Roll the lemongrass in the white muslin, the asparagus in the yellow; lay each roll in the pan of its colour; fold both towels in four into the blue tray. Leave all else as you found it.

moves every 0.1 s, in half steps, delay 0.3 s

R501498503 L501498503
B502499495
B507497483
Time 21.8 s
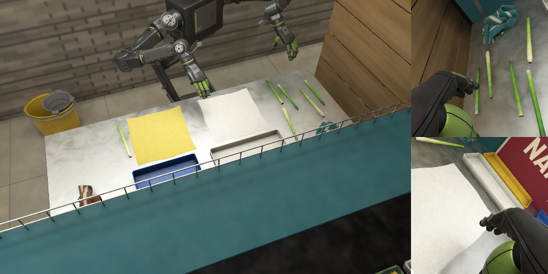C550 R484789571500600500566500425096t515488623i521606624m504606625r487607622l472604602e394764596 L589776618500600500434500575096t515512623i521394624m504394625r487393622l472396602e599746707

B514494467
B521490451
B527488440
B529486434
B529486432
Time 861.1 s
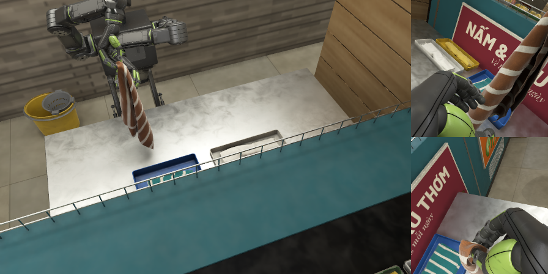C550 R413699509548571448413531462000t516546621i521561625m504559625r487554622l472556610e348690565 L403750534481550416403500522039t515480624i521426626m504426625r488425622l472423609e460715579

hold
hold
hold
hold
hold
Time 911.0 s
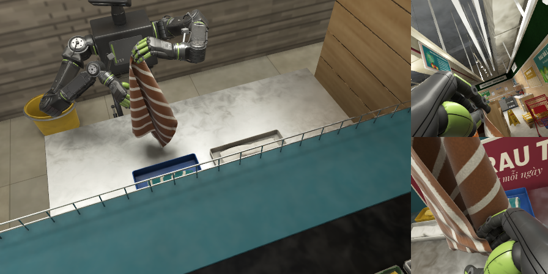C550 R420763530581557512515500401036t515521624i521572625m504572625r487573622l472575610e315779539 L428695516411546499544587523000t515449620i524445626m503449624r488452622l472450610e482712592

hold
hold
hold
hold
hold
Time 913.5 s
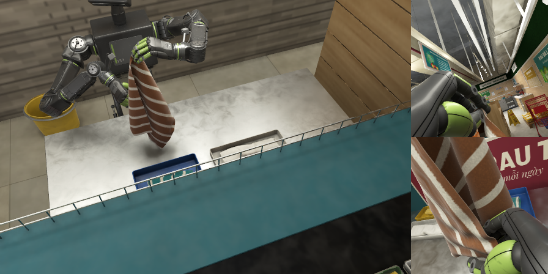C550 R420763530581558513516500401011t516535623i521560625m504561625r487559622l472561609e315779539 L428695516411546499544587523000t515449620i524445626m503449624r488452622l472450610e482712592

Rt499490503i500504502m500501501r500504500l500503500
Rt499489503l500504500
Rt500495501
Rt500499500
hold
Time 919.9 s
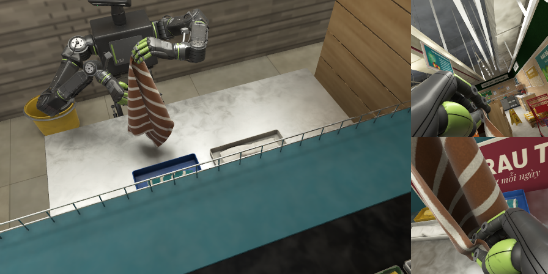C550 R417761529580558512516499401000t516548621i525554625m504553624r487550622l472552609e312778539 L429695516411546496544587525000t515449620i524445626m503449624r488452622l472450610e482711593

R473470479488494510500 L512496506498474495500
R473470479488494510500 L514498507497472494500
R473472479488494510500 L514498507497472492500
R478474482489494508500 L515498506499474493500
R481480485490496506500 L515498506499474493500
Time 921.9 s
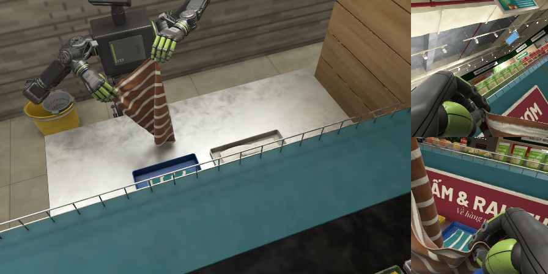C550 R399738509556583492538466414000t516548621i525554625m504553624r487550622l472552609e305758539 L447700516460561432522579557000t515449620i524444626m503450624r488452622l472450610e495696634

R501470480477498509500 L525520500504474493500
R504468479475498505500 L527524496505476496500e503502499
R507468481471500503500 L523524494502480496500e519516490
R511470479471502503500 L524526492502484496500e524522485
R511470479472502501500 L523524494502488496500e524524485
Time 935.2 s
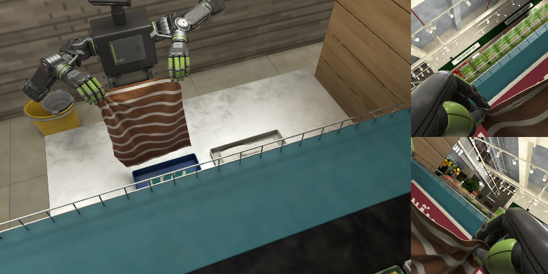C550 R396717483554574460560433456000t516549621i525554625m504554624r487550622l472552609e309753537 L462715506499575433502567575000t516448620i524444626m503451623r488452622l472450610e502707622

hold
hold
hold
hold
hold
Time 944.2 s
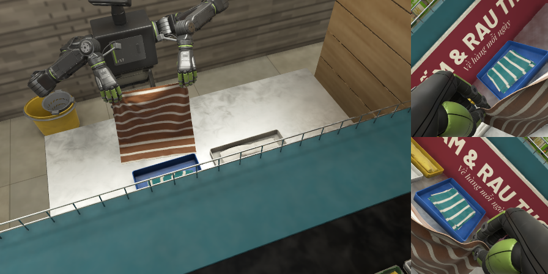C550 R399749515506599490551488415000t516549621i525555625m504554625r487550622l472552609e318744535 L468747533500599488499512599000t516448620i524444626m503451623r488452622l472450610e507710629

R495534531506502505500e495498502 L496536525507506499500
R494534529507502504500e491494504 L496536525506504501500
R494534529507502504500e492498503 L495534522506504501500
R493536530507502504500 L495532522507504499500
R494534529507502504500 L493530521507502499500
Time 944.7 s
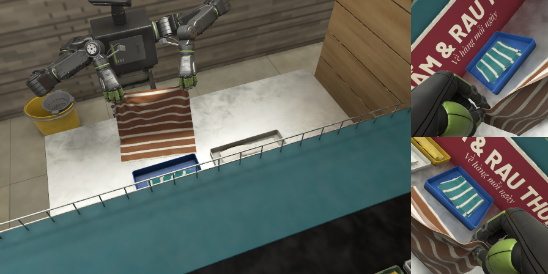C550 R398759525502600496548496412000t516549621i525555625m504554625r487550622l472552609e316743535 L468758539500600495505505600000t516448620i524444626m503451623r488452622l472450610e510715632

R494536529509502505500 L493532521507502499500
R494536529507502504500 L495530522507502499500
R495532527507502504500 L496528521505502498500e503504506
R495528522507502504500 L495526518504502500500e502502505
R495522518505500503500 L494520515504502500500
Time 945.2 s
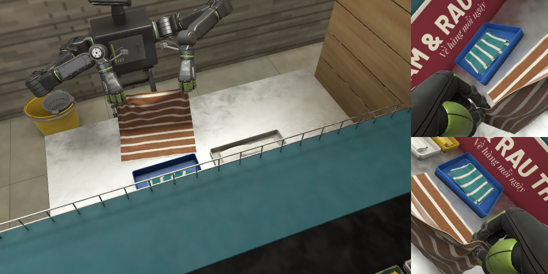C550 R397768532499600503546503411000t516549621i525555625m504554625r487550622l472552609e315745535 L467766545500600501507499600000t516448620i524444626m503451623r488452622l472450610e512717633

R497516514504500502500 L496514512
R497508510
L498500504500502500500
hold
hold
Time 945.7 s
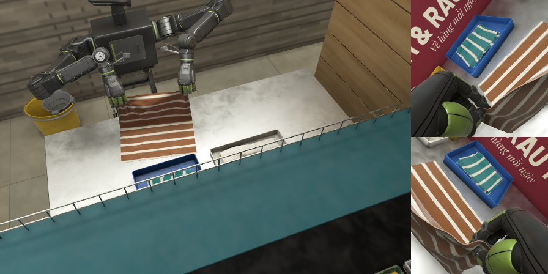C550 R396775537496600508545509411000t516549621i525555625m504554625r487550622l472552609e316748535 L466773549500600505509495599000t516448620i524444626m503450623r488452622l472450610e512718634

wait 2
R498498499
R500504496 L500504496
R501510489 L502510488503500499500
R502516483502502501500 L502518479
R502520479 L502522474503500499500
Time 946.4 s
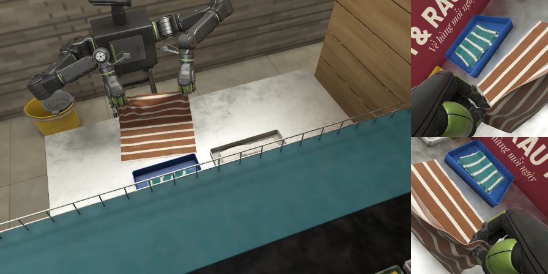C550 R396776537496600508545509411000t516549621i525555625m504554625r487550622l472552609e316748535 L466773549500600505510495599000t516448620i524444626m503450623r488452622l472450610e512719634

R504526475504502502500 L504528471504500500500
R505528473504502502500 L506528467
R506528471502502501500 L507530465503500499500
R506528471502502501500 L506530467504502497500
R504526471504504502500 L504530466505502498500
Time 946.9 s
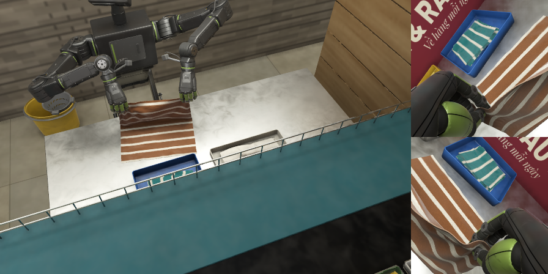C550 R397782531495599510544512411000t516550621i525555625m504554625r487550622l472552609e315752535 L467780542500600509510492599000t516448620i524444626m503450623r488452622l472450610e511719627

R504526471 L504528466504500500500
R506528471502502501500 L506530467503500499500e486506461
R506528471502502501500 L506530467503500499500
R504528471504502502500 L506528467503500499500
R503528472504502502500 L504530466504502500500
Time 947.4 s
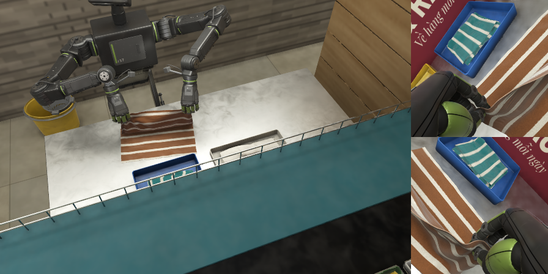C550 R399790523494599513542515410000t516550621i525555625m504554625r487550622l472552609e316756534 L469788532501599513510487599000t516448620i524444626m503451623r488452622l472450610e509722617

R506528471503502499500 L505530464504502500500
R506528471502502501500 L507530465503500499500
R506528471502502501500 L506530467503500499500
R506526471502502501500 L506528467504500497500
R506528471504504502500 L506528467504500497500
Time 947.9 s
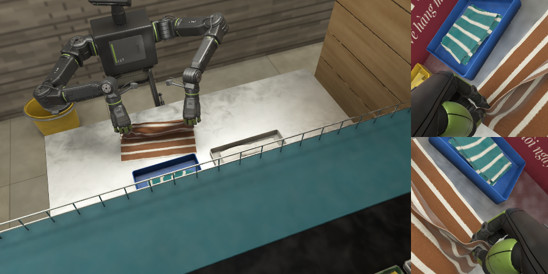C550 R400799514493598517540518410000t516550621i525555625m504554625r487550622l472552609e318760534 L471798522502599517511483598000t516448620i524444626m503451623r488452622l472450610e504727605

R504528471 L506528467504502500500
R506528471502502501500 L506532467504502500500
R506526471503502499500 L506530467503500499500
R504524475504502500500 L505526469503500499500
R503522477 L505522473503500499500
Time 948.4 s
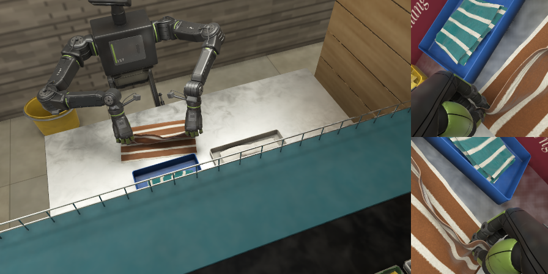C550 R402806506492598519538521410000t516550621i525555625m504554625r487550622l472552609e321763534 L473806513502598521512479597000t516448620i524444626m503451623r488452622l472450610e501732597

R505518482502502501500 L504520479
R502512488 L503514486501500498500
R500504496 L501506494
R500500500
hold
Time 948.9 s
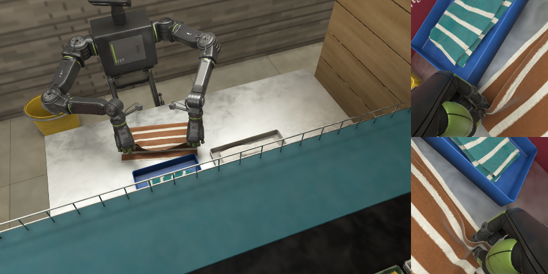C550 R403813500491597523536524410000t516550621i525555625m504554625r487550622l472552609e324766533 L474813505503597524512476596000t516448620i524444626m503451623r488452622l472450610e496739589

hold
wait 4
L499498502
R499498502 L500498500
R497500501 L499498497497502501500
R496502500497500501500 L499500497493502501500
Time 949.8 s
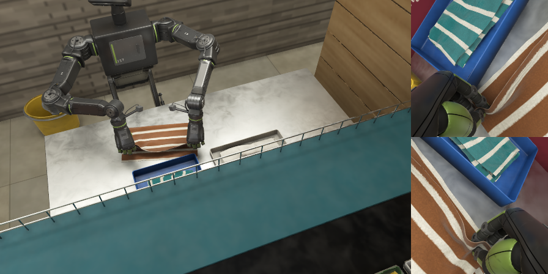C550 R403813499491597522536524410000t516550621i525555625m504554625r487550622l472552609e324766533 L474813505503597524512476596000t516448620i524444626m503451623r488452622l472450610e495740588

R494502499496500500500 L500500496490500502500
R496502500496500498500 L500500496490500502500
R495502502 L500500496490500502500
R496502500498500499500 L500500496493500501500e500502500
R496500500 L499500497495500502500e497500496
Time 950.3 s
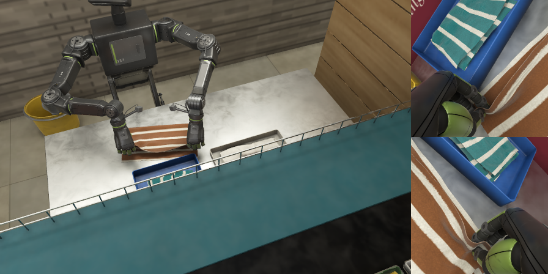C550 R403814499492598521536522409000t516550621i525555625m504554625r487550622l472552609e324766533 L475814503503598519512481597000t516448620i524444626m503451623r488452622l472450610e496741589

hold
R499498502
hold
hold
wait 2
Rt503518490i495484493m500493497r500501500l500501500 Lt503484491i496518492m501503498r500499500l500499500
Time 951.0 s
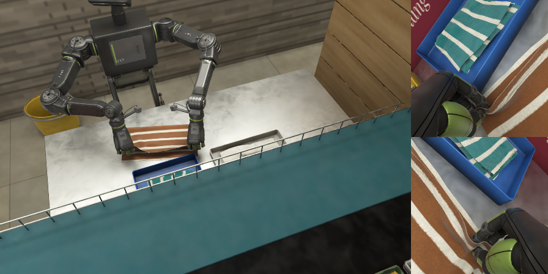C550 R402815498492598520536521409000t516550621i525555625m504554625r487550622l472552609e322767534 L475814502501599514513486598000t516448620i524444626m503451623r488452622l472450610e496740589

Rt501505497i496491496m500499498r500505500l500505500 Lt501498499i496509496m501498500r500494500l500495500
Rt499490503i497500499m500504500r500507500l501506500 Lt499513504i496500499m501492502r500489501l500491500
Rt500485504i497504500m500505501r500508500l499507500 Lt499518505i496497500m500491502r500490500l500491500
Rt500483505m500504501r500506500l500506500 Lt499521505i498498499m500491502l501494499
Rt500489502 Lt499516503m500493501l500497500
Rt500497500l500502500 Lt500504501m500498500
Rt500501500 Lt500499500i500498500m500498500r500499500l500498500
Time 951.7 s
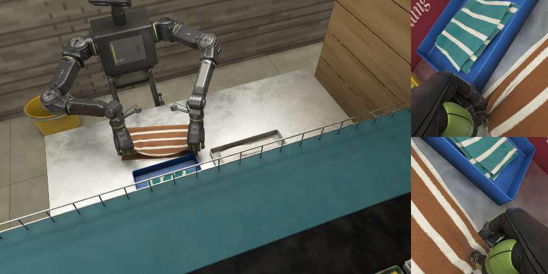C550 R402815498492598520536521409004t515539624i521558625m504558625r487558622l472559609e322767534 L475814502501599514513486598004t515460623i521441626m504443625r488441622l472441610e496740589

Rt500500499i500502500m500502500r500502500l500502500 Lt500498499m500498500r500498500l500497500
Rt500499500 Lm500499500l500498500
Rt500499500 L499498502
Rt500499500i500501500m500501500r500501500l500501500 Lt500502500i500498500m500498500r500498500l500498500
Rt500498500i500502500m500502500r500502500l500503500 Lm500497500r500498500
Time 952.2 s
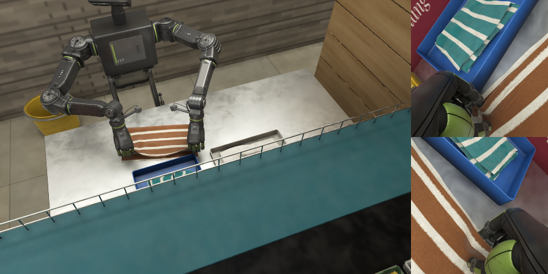C550 R402815498492598520536521409014t515532624i521561625m504561625r487561622l473563609e323767534 L475814502501599514513486598014t515468624i521439625m504439625r488438622l472436609e496740589

Ri500502500r500502500l500502500 Li500498500l500498500
Lm500497500
Ri500501500m500501500r500501500 Lt500502500i500498500m500497500r500499500l500498500
Rt500498500i500503500m500503500r500503500l500503500 Lt500503500i500498500m501495500r500497500l500498500
Lm501496501r500498500
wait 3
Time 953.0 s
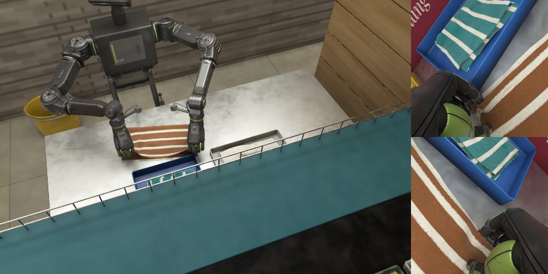C550 R402815498492598520536521409022t515529624i521565625m504565625r487566622l473568609e323767534 L475814502501599514513486598023t515472624i521435625m505433625r488434622l472432609e496740589

R500492496494500499500t501499500 L502488505496500500500m499500500
R500486487488500496500t501497500i500502500m500502500r500502500l500502500 L503478508491500500500i500499500r500499500l500499500
R499478484487498495500 L506468510487500500500
R499468484486496493500t500496500i500503500m500503500r500503500l500503500 L508460511486500502500t500501500l500499500
R498458483486494493500 L511454513487500502500m500501500
R497452489485492494500t500496500i500504500m500504500r500504500l500504500 L513452514490500502500t500502500i500498500m500499500r500498500l500498500
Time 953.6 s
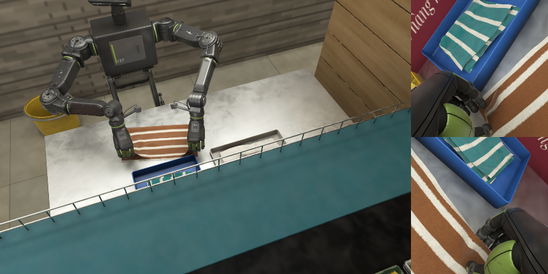C550 R402813496494599515537516408026t515527624i521567626m504567626r487568622l473570609e322766534 L475812502501600510513490599024t515472624i521434625m504432626r488433622l472432609e498739591

R493452496487488495500 L518454521490500502500
R488456505491486495500t500496500i500504500m500504500r500504500l500504500 L524460528491500500500t501503500i500497500m500498500r500497500l500497500
R490464511496486498500 L528464533493500501500
R490470511498486499500t500497500i500503500m500503500r500503500l500503500 L529468535495498502500t500503500i500497500m500497500r500497500l501497500
R490474511498488499500 L529470535495498502500t500502500e521490542
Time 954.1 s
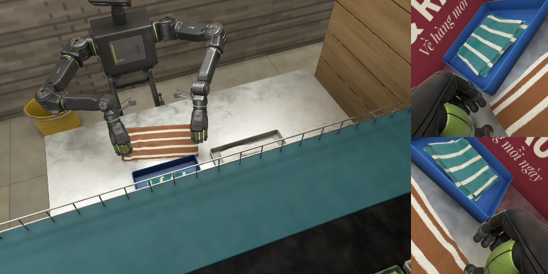C550 R401802492498600502544502410035t515522624i521572626m504572626r487572622l473574609e318763534 L479800506500600499513501599028t514474624i521432625m504432626r488431622l472430609e504734600

R490474511498488499500t500497500i500503500m500503500r500503500l500503500 L530470534493498501500t500503500i500497500m500497500r500497500l500497500e520490544
R490474511499488497500 L529470535494500499500
R490474511499488497500t500496500i500503500m500503500r500503500l499503500 L529468535494500499500t500503500i500497500m500497500r500498500l500497500
R490474511496490498500 L529468535495498502500
R490474511496490498500t500497500i500503500m500503500r500503500l500503500 L527470534495498502500t500503500i500498500m500497500r500497500l500497500
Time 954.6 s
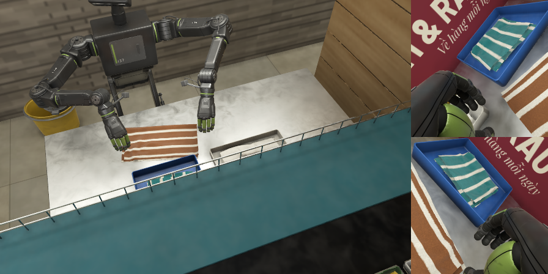C550 R399795495499600500555500417044t515518624i521576626m504576626r487577622l473579609e313760536 L487792514499600492511508599036t515478624i521428625m504428626r488427622l473426609e511731613

R490474511498488499500t500498500 L529470535495498502500
R490476511498488499500t500497500i500503500m500503500r500503500l500503500 L527468534493500501500t500503500i500498500m500498500r500497500l500498500
R491476509498490499500 L526470532493500501500
R492478507499490497500t500498500i500502500m500502500r500502500l500502500 L524476528t500502500i500498500m500498499l500498500
R493482505499492497500 L518480523497498501500
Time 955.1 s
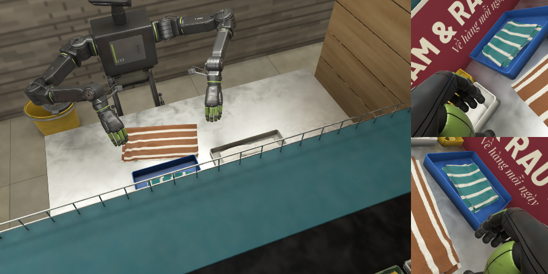C550 R397788497501600498564497423052t515513624i521580626m504580626r487581622l473583609e308758537 L495784523499599486510514599043t515482624i521425625m504424626r487424622l472422609e516732626

R495486506500494500500i500501500 L511484517m500499500
R495492504 L506490510498500499500
hold
hold
hold
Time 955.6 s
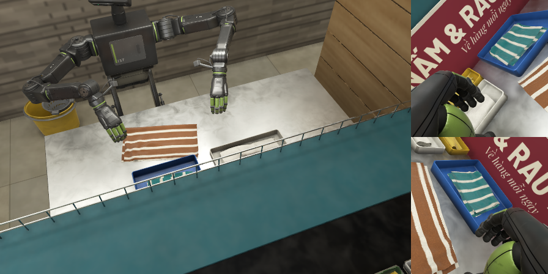C550 R395784499502600497569496428056t515511624i521582626m504582626r487583622l473586609e306757538 L501779529498598483509517598047t515484624i521423625m504422625r487422622l472420609e519734636

hold
R508504506500498500500t500498500i500502500m500502500r500502500l500501500
R521510511500494500500t500495500i500505500m500505500r500505500l500504500
R533516515500490500500
R539522516500488500500t500495500i500505500m501505500r500505500
R545528521500486500500t500495500i500504500m501504500r500505500l500503499
R551528524501486498500t500494500i500505500m500505500r500505500l500505498
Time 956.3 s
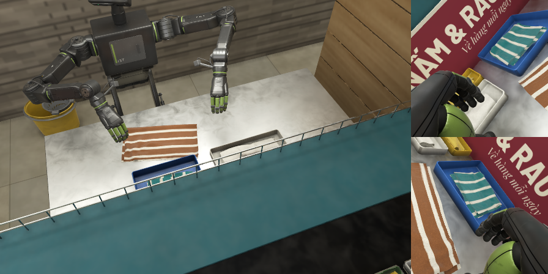C550 R398786500502600497571496430063t515508624i521586626m503586626r487586622l472589609e308757537 L501779529499598483510517598047t515484624i521423625m504422625r487422622l472420609e519734636

R553528523499486497500t500494500i500505500m500505500r500505500l500506498
R553530523498484499500t500494500i500505500m500506500r500505500l500505498
R553532523500484500500t501495500i500505500m500506500r500506500l500505498
R552530522500484500500t501494500i500506500m500506500r501506500l500505498
R552532522501486498500i500505500m500505500r501505500
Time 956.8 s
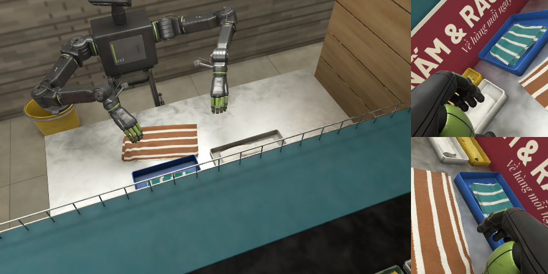C550 R410793505503600498579496439077t514501624i521593626m504592626r487593622l473594608e316761535 L501779529499598483510517598047t515484624i521423625m504422625r487422622l472420609e519734636

R552540522501488498500t500496500i500504500m500504500r500504500l499503498
R546548520500490500500
R539552516500492500500t500499500m500502500r500502500l499503498
R533552515500494500500
R528548512500496500500t500499499i500503499l499504498
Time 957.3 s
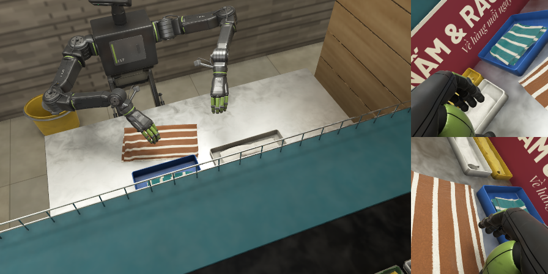C550 R425803510503600499587497450095t515492624i521602625m504601626r488602622l473599605e327766533 L501779529499598483510517598047t515484624i521423625m504422625r487422622l472420609e519734636

R522538509500496500500
R517528507
R508512506t500499500
R501502503500500500500
hold
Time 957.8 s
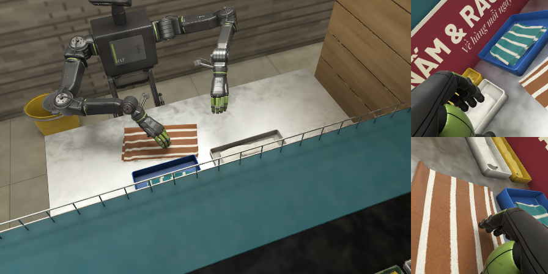C550 R435817514502600499590498455096t515491623i521602625m504603626r488604622l472601604e336773533 L501779529499598483510517598047t515484624i521423625m504422625r487422622l472420609e519734636

hold
hold
hold
R496496500
hold
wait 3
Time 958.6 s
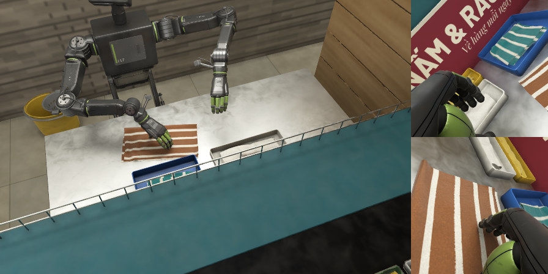C550 R436818514502600499590498456096t515490624i521602625m504603626r488604622l472601604e337773533 L501779529499598483510517598047t515484624i521423625m504422625r487422622l472420609e519734636

R497502501
hold
R497504501
R497504501
R499504502
R499502502
R499502502
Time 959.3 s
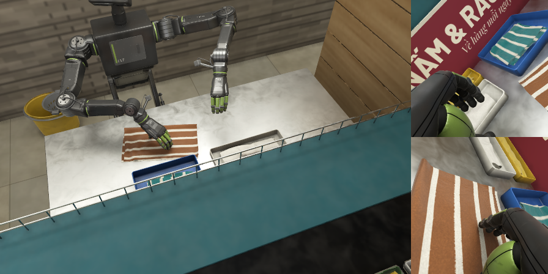C550 R436818514502600499590498456096t515490624i521602625m504603626r488604622l472601604e336773533 L501779529499598483510517598047t515484624i521423625m504422625r487422622l472420609e519734636

R497502501
R497502501
R496502503
hold
hold
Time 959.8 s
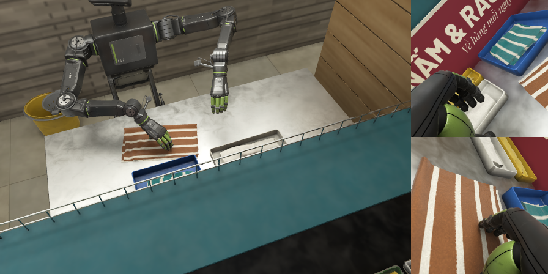C550 R436820514502600499590498456096t515490624i521602625m504603626r488604622l472601604e337774534 L501779529499598483510517598047t515484624i521423625m504422625r487422622l472420609e519734636

R497498501
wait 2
R497500501501500503500
R499502502
R499502502
hold
R497504501502500501500m500501499
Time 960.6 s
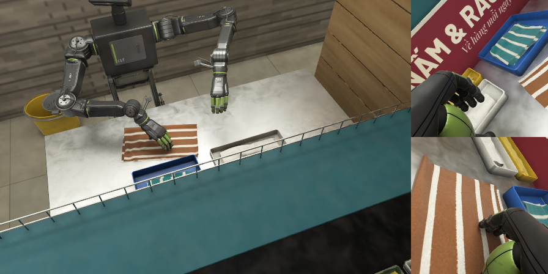C550 R436820514501600499590499456096t515490624i521602625m504603626r488604622l472601604e337774534 L501779529499598483510517598047t515484624i521423625m504422625r487422622l472420609e519734636

hold
Rm500501500
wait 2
R495502504
R494502508500504500500
R491504513500508500500
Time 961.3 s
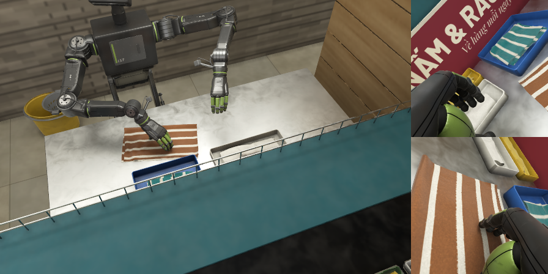C550 R436820514501600500590499456096t515490623i521602625m504604625r488604622l472601604e337774534 L501779529499598483510517598047t515484624i521423625m504422625r487422622l472420609e519734636

R488502519501508503500m500499501 L496496503
R486502522501510503500t500501500
R484504523502512501500m500498501
R483504525502514501500
R483504525502516501500t500499500m501496501
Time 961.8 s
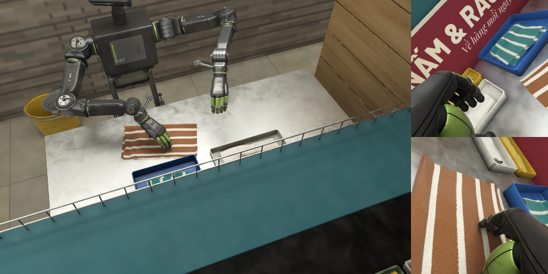C550 R434820517501600499587499451096t515490624i521602625m504606625r488604622l472601604e336774534 L501779529498598483510517598047t515484624i521423625m504422625r487422622l472420609e519734636

R485504524502516501500
R486504522501518503500m501495501
R486504518501518503500t501500500
R488504514502518501500m500495501
R489504512502518501500t501500499m499495500
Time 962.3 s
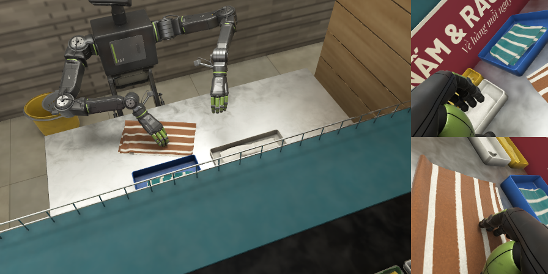C550 R431821523501600499579499438096t514490624i521602625m505606625r488604622l472601604e334776534 L501779529499598483510517598047t515484624i521423625m504422625r487422622l472420609e519734636

R489504512502518501500t501501499
R489504512501518503500t501501500
R490504511501518503500t501503501
R490502511504518502500t501504502
R490504511502518501500t501503501
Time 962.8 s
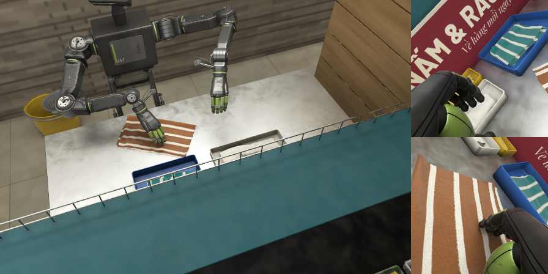C550 R429821525501600499569498427096t515491623i521602625m504603625r488604622l472601604e334777535 L501779529499598483510517598047t515484624i521423625m504422625r487422622l472420609e519734636

R491504509502514501500m499498501
R491504509502510501500
R495504506502508501500
R495504504m500498501
hold
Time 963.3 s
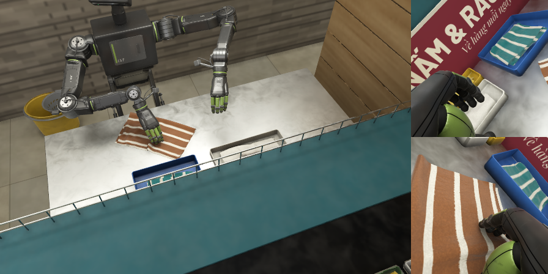C550 R428821527500600499558499418094t515494624i521602625m504603625r488604622l472601604e336778535 L501779529499598483510517598047t515484624i521423625m504422625r487422622l472420609e519734636

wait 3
R496504503502504501500
R496504503502508501500
R495504502502510501500
R495504502502514501500m500498501r500501500l500502499
R495504502502516501500
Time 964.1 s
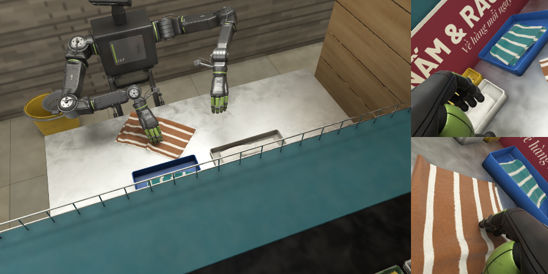C550 R427820528500600499555499416094t516494624i521602625m504604625r488604622l472601604e337778535 L501779529499598483510517598047t515484624i521423625m504422625r487422622l472420609e519734636

R495504502502518501500
R495504502502518501500m499499501
R495504502502518501500
R493504501502518501500m499499500
R492504503502518501500
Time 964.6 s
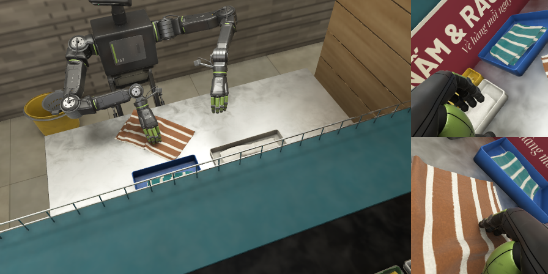C550 R427820528500600499544498410094t516494624i521602625m505604626r488605622l472603603e340779535 L501779529499598483510517598047t515484624i521423625m504422625r487422622l472420609e519734636

R494504503502518501500t501499499m499499500
R495502502502518501500i500502499
R495502502502520501500
R496504500502520501500t500499500
R496504500502518501500t499497501
